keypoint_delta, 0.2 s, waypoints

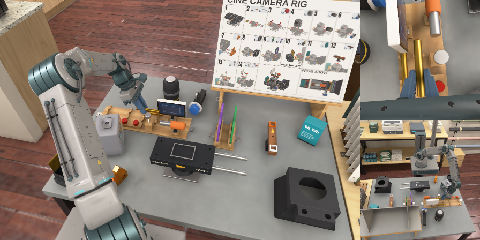R -164 719 786, 39 92 -9, -23 0 -97, 14. Base. Camera 795, -2 71 71, 100 2 0

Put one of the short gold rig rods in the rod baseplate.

R499445488496500487502500513 B500500500
